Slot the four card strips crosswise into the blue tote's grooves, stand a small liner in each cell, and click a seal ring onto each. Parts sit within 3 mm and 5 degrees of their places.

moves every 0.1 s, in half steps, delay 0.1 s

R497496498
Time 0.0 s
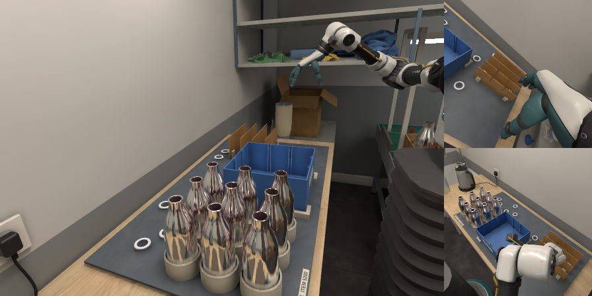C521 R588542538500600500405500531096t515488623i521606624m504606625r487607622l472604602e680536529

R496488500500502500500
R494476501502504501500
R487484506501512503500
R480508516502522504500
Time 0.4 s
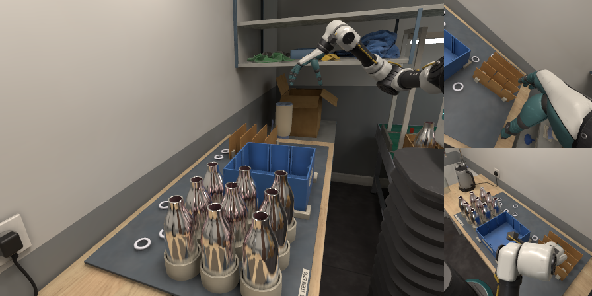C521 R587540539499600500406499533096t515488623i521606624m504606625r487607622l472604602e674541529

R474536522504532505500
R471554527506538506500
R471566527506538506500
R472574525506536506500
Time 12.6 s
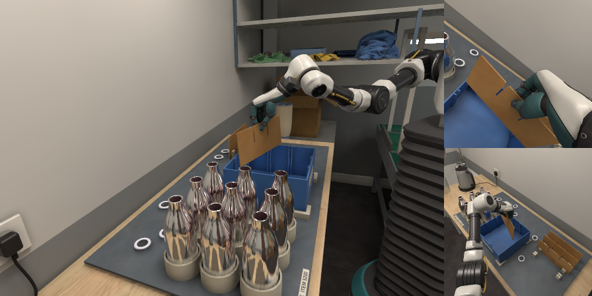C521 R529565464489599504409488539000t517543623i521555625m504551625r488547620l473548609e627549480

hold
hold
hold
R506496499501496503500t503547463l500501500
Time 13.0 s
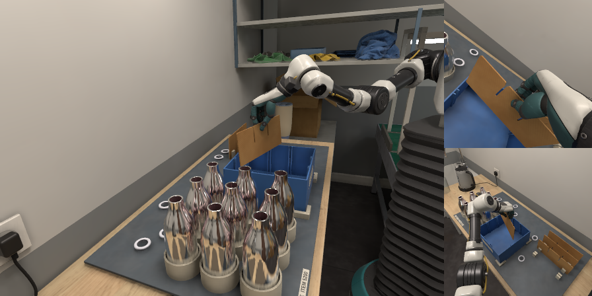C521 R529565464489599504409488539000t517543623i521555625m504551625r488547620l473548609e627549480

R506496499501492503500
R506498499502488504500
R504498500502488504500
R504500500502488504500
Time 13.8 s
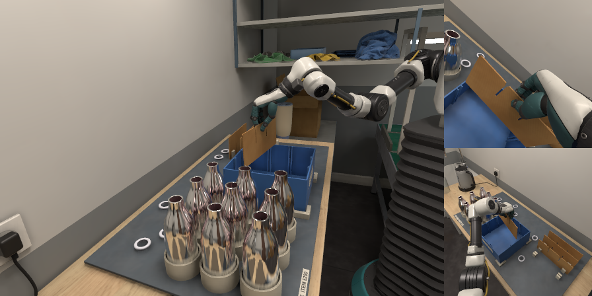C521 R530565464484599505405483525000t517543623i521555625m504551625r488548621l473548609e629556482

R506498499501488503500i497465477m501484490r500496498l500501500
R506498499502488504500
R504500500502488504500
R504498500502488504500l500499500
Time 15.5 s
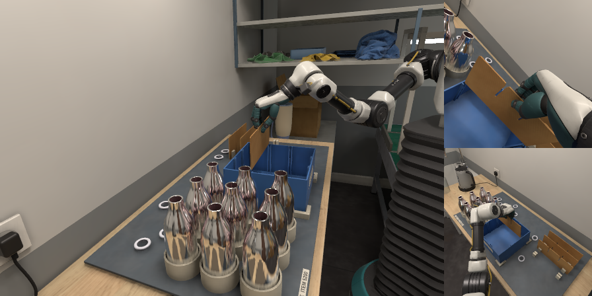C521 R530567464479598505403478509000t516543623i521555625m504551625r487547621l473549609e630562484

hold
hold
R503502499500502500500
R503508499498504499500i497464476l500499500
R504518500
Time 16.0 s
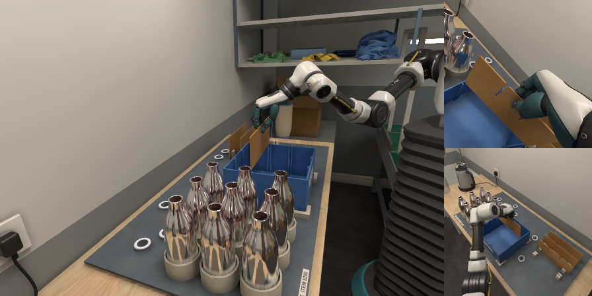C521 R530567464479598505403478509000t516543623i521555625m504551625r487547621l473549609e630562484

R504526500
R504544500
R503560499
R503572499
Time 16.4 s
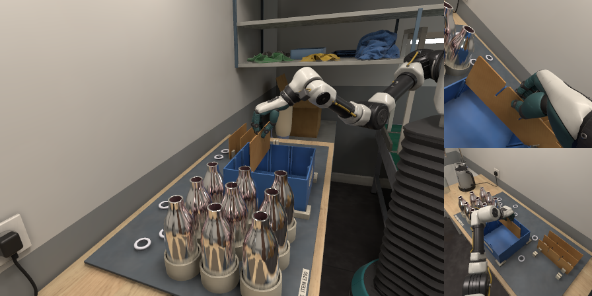C521 R530572464479598505403479510000t516543623i521555625m504551625r487547621l473548609e632565485

R503574499
R504574498
R504572498
R504560498
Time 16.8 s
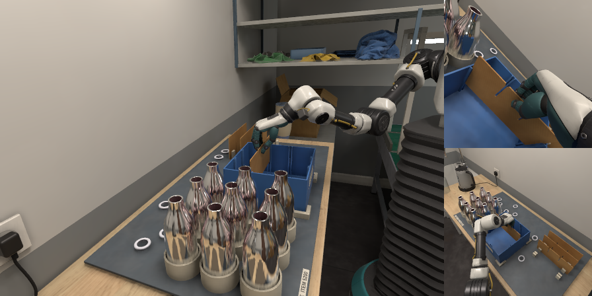C521 R530587464479598505403479510000t516543623i521555625m504551625r487547621l473548609e635571487

R503544499
R503520499
hold
hold
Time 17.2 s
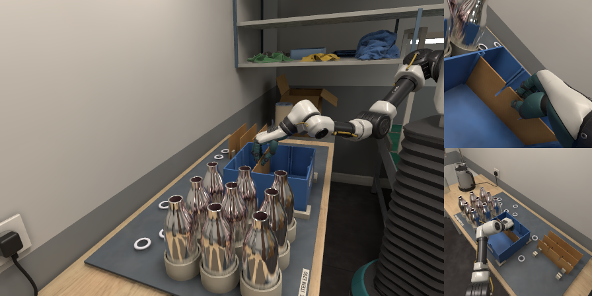C521 R530597464479598505403479510000t516543623i521555625m504551625r487547621l473548609e637575488

hold
R503498499t498527486i499480490m501492495r501498499
Rt500499500i500499500m500499500r500499500
Rt500498500i501502500m500502500r500502500l500502500
R504496500t500497499i501504500m500504500r500505500l499504500
R503478499t499490499i500510499m500511499r498517501l499513500
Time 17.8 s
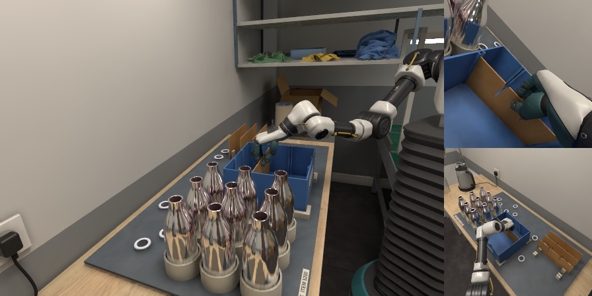C521 R530597464479598505403479510000t517540624i520556626m504552625r487548621l473548609e637575488

R503454499t498486500i500513499m500513500r500517501l499517501
R503432502t499490501i500507500r501511500
R505428510500502500500i500500501m500504501l500508500
R508438543500506500500t500500501
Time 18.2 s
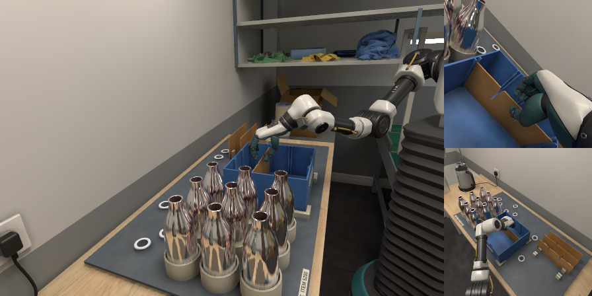C521 R530591465479598505403479510023t515528623i521568625m504565625r487565622l472565610e636573487

R510454577498508499500
R515472607499510497500
R516482617498512496500
R517490622499512494500
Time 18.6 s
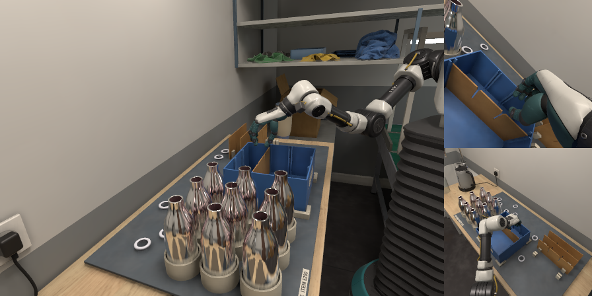C521 R531582477480598505403480515022t515528624i521565626m504566625r488565622l472568609e633574493

R516492624498512496500
R517494622499512497500
R519496623499512497500
R517496622499512494500
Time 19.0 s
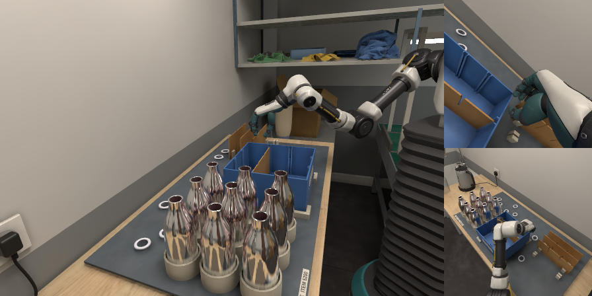C521 R534581501483598505404482523022t515528624i521565626m504565625r488565622l472568609e632580510

R516498624499512494500
R516500624498512496500
R517502622499512497500
R516506619499512497500
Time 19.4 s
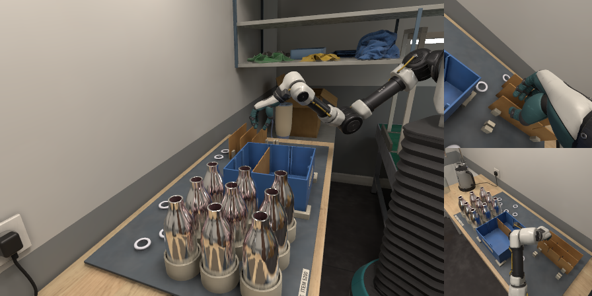C521 R537582526487599505406486531022t515528624i521565626m504565625r488565622l472568609e632581531

R516512612498512496500
R515524585497510498500
R511528554498506499500
R505520522
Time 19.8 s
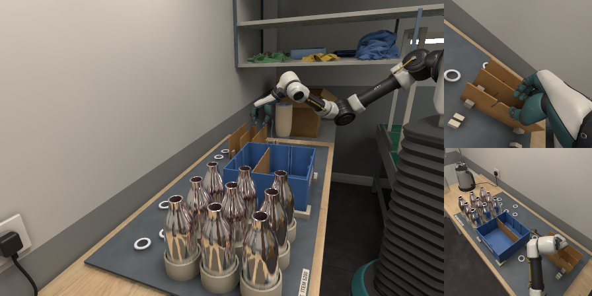C521 R540585547489599504408488538022t515528624i521565626m504565625r488565622l472568609e637578553

hold
hold
hold
hold
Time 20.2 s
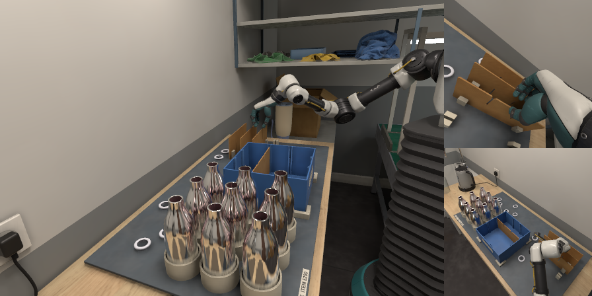C521 R540588550489599504409488539022t515528624i521565626m504565625r488565622l472568609e638578557

hold
R504518498
R505538496
R504550498
R501544498
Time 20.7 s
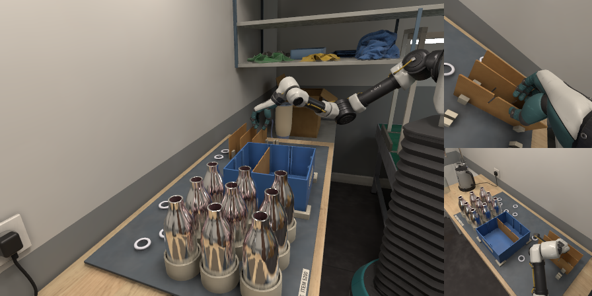C521 R540591550489599504409488539022t515528624i521565626m504565625r488565622l472568609e640579556

R501526498
R504510498
hold
hold
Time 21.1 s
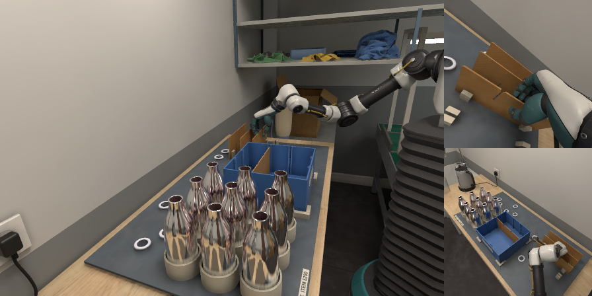C521 R540598550489599504409488539022t515528624i521565626m504565625r488565622l472568609e642581556

hold
hold
hold
R500494500
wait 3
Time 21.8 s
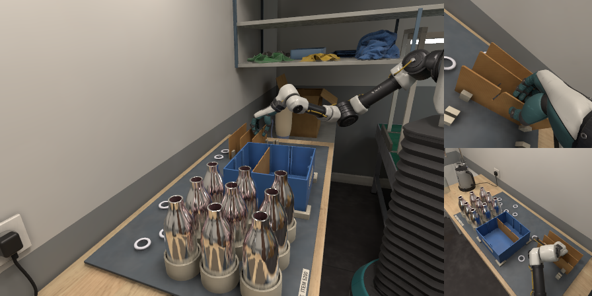C521 R540598550489599504409488539022t515528624i521565626m504565625r488565622l472568609e641581556

Rt500505500i500493500m500495500r500495500l500495500
hold
Ri500493499m500495500r500495500l500495500
Rt500504500i500493499m500495500r500495500l500495500
Rt500504500i500494500m500495500r500495500l500495500
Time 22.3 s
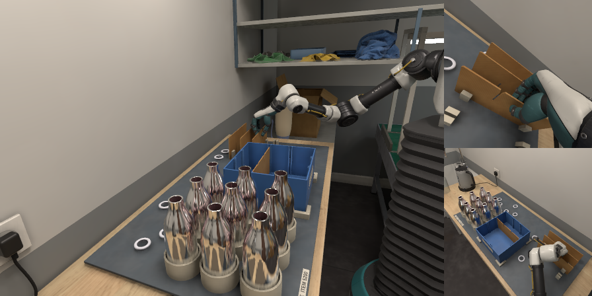C521 R540598550489599504409488539012t515532624i521558626m504561625r488560622l472563609e641581556

Rt500504500i500495500m500494500r500495500l500495500
Rt500504500i500496500m500494500r500495500l500495500
Rt499504500m500495500r500495500l500495500
Rt501510496i500493497m500497498r500493500l500493500
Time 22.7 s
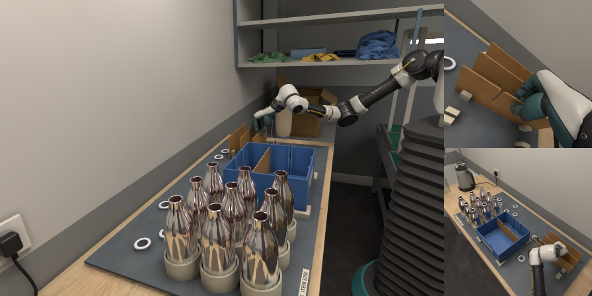C521 R540598550489599504409488539002t515536624i521553626m504554626r488554622l472557609e641581556

Rt504532484i499482491m501493495
Rt508548466i498472483m501487492r501492496
Rt510551460i498470481m501486492r502489494l501497499
R501492498t510551460i498469480m499486491l501496499
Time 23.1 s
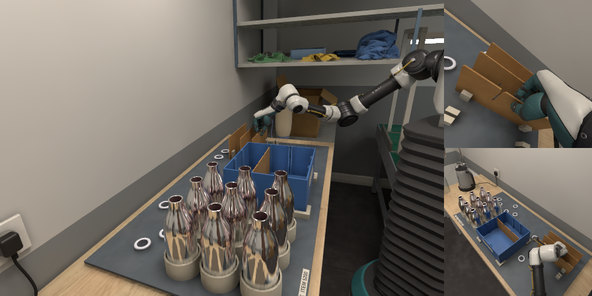C521 R540598550489599505409488539000t515539624i520550625m506551624r487551623l472551610e641581556

R501476498m497485491l500497499
R501456498t509550461
R504436498m499486492l498498499
R503420495
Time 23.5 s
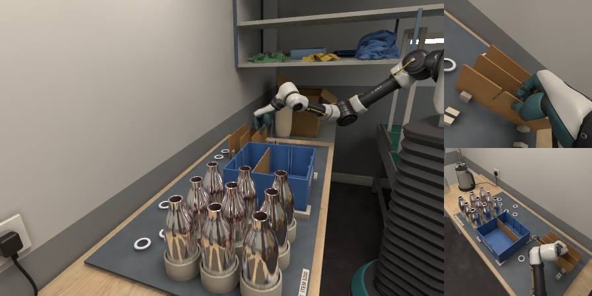C521 R540595550489599504408488538000t516540623i521550625m505551624r487551622l474549609e640580556

R505404482
R506398461
R509404437i497466479l501499500
R511414419
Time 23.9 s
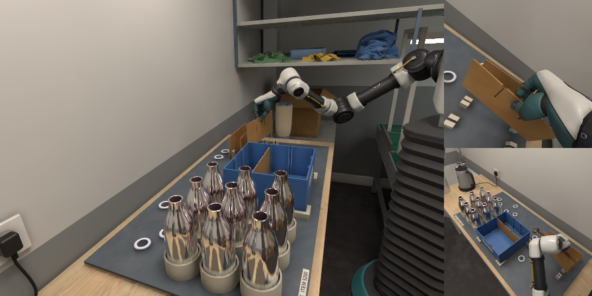C521 R540578547489599504409488539000t517541623i521552626m505550624r488547621l472547608e634576552

R512426406t508548462i497465477r501494497
R512436399
R514448393
R513458390
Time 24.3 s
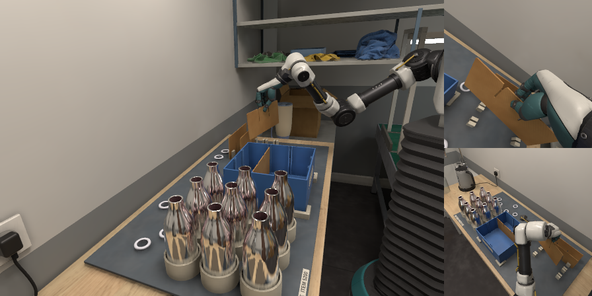C521 R542564530489599504409488539000t518541623i521553626m505550624r487546620l474547608e626573531

R514468385
R513476383t506548463i497464477m500488493r502494497
R514484381
R513490383
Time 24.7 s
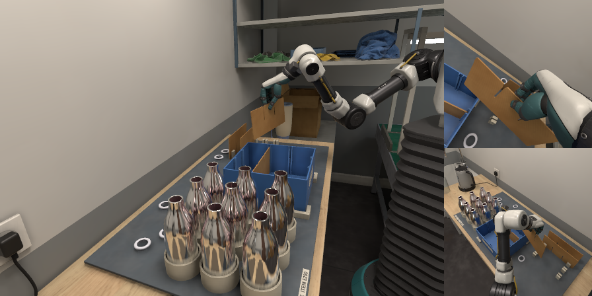C521 R544558508489599505409488539000t518541623i521553626m505550624r487546620l474547608e625570508

R513496383
R511498382i497463476m502490494
R511502382502498501500
R513504383
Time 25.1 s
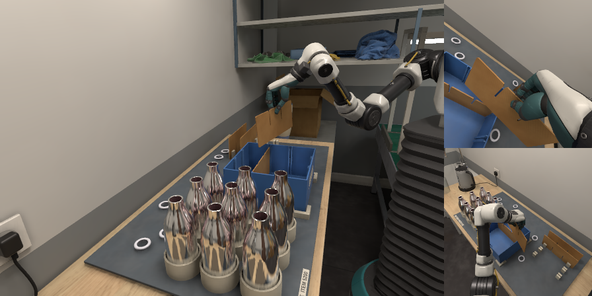C521 R546557485489599505409488539000t518541623i521553626m503549624r488545620l474547608e630566489

R514512385
R511518393
R508526420t505547464m503491495r501495498
R507528452
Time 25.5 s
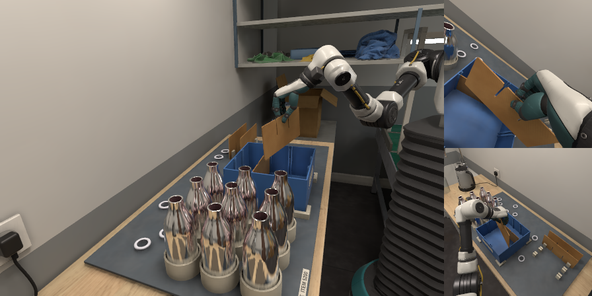C521 R548560463489599506408488538000t518541623i521553626m502549623r488545620l474547608e635561476

R506520480
R504508493
Rt504547464i497463475m500489494r502494497
hold
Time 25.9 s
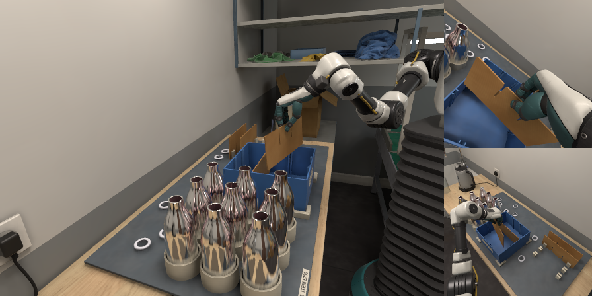C521 R548564456489599505408488538000t518541623i521553626m505550624r487545621l474547608e638561473

hold
hold
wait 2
R504496500
hold
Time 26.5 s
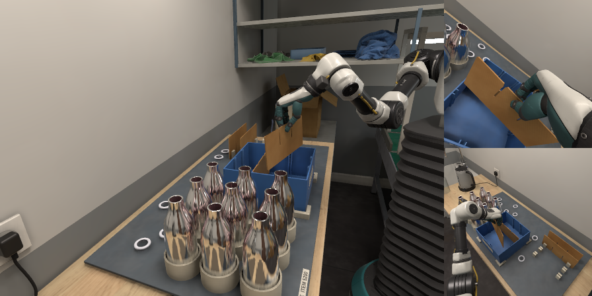C521 R548564456489599505408488538000t518541623i521553626m506550624r488545621l474547608e638561473

hold
hold
R504498498499496502500
R503498499501492503500
R504500500501488503500
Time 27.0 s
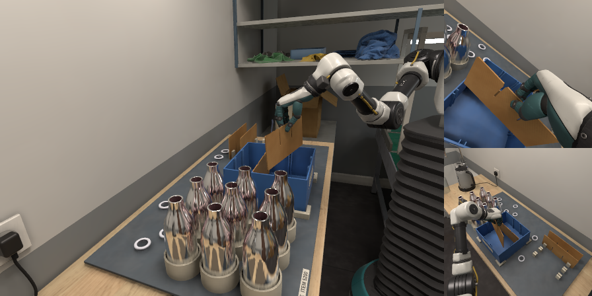C521 R548564456488599505408487537000t518541623i521553626m506550624r488545621l474547608e638562473

R504500500502488504500
R504500500501488506500
R504498500501488506500t503547465i496462475
R504500500501486503500
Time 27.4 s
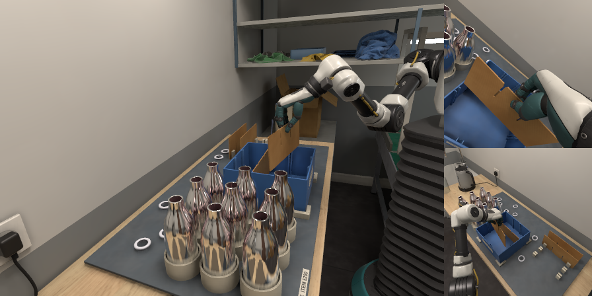C521 R548565457485599505406484529000t518541623i521553626m506550624r488545621l474547608e639565474

R504498500501486503500
R504500500501488503500
R504500500501488506500
R503500499501488506500
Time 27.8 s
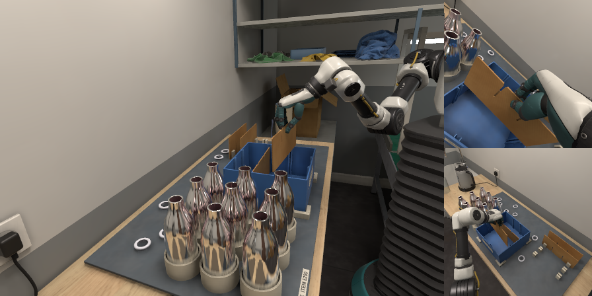C521 R549565457483598504404483521000t518541623i521553626m506550624r488545621l474547608e640568475

R504498500502488504500
R504498500501488503500
R504498500501488503500
hold
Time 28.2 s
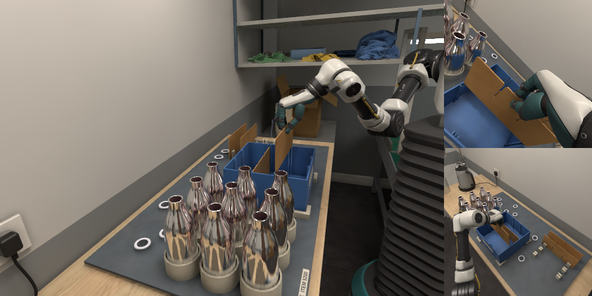C521 R549566457480598503403480513000t518541623i521553626m506550624r488545621l474547608e641570476

hold
Rt502547465i495462474r501493496
hold
hold
R503506499r503493495
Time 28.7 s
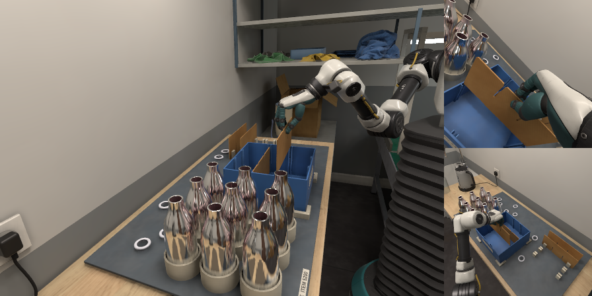C521 R549566457480598503403479511000t518541623i521553626m506550624r487545621l474547608e642571477

R501516498
R501526498
R503530499t501547465r500497498
R504546500r499499498
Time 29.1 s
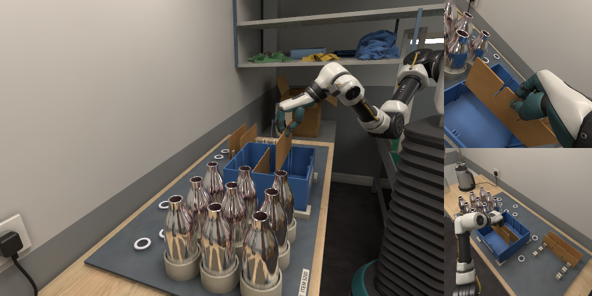C521 R548569457479598502403479511000t518541623i522553626m506549624r490545620l474547608e642572477

R505566503
R505582508
R503580507t500545467i495460473r500495497
R503574502
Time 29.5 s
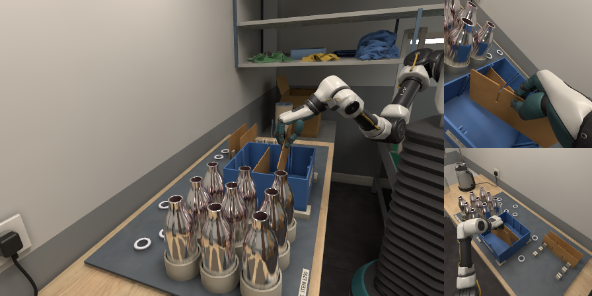C521 R548580457480598503403480511000t518542622i522554626m507551625r489547620l474547608e646578479

R504572500
R506572499t500544468i495460472m498487492r501495498
R504566498t507547463i496465479m499486491r501496498
R501568498
